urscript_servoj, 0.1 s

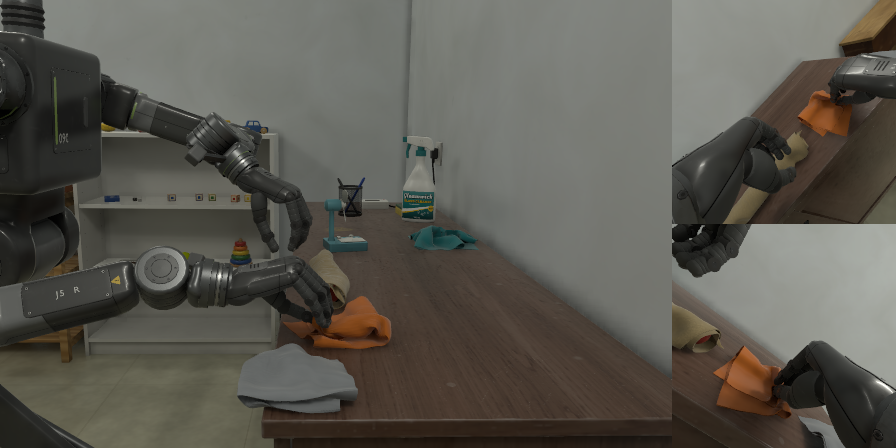R joints -1 30 -10 111 -9 -22 37, 521 -261 838, 70 7 -71, 70 7 71, 0, tips 15 39 125, 21 51 126, 4 49 125, -13 47 121, -28 49 109. L joints 73 12 -85 107 27 -83 75, 457 -87 903, 16 -6 -99, -94 31 -17, 18, tips 15 -30 125, 21 -64 126, 4 -63 126, -12 -63 122, -27 -66 109. Torso joints 280. Base. Camera 512 -996 1108, 4 98 -18, 100 -4 1
servoj([-0.0234, 0.5240, -0.1748, 1.9370, -0.1523, -0.3791, 0.6528]) # right
rq_move(255) # right
set_thumb([0.015, 0.039, 0.125]) # right
set_index([0.021, 0.051, 0.126]) # right
set_middle([0.004, 0.049, 0.125]) # right
set_ring([-0.013, 0.047, 0.121]) # right
set_little([-0.028, 0.049, 0.109]) # right
servoj([1.2803, 0.2156, -1.4847, 1.8760, 0.4671, -1.4544, 1.3146]) # left
rq_move(206) # left
set_thumb([0.015, -0.030, 0.125]) # left
set_index([0.021, -0.064, 0.126]) # left
set_middle([0.004, -0.063, 0.126]) # left
set_ring([-0.012, -0.063, 0.122]) # left
set_little([-0.027, -0.066, 0.109]) # left
set_torso([0.280])
set_base([0.000, 0.000, 0.0000])

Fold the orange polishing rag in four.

set_thumb([0.016, 0.057, 0.118]) # right
set_index([0.020, 0.039, 0.121]) # right
set_middle([0.004, 0.045, 0.124]) # right
set_ring([-0.013, 0.047, 0.122]) # right
set_thumb([0.015, -0.031, 0.124]) # left
set_little([-0.028, -0.065, 0.109]) # left
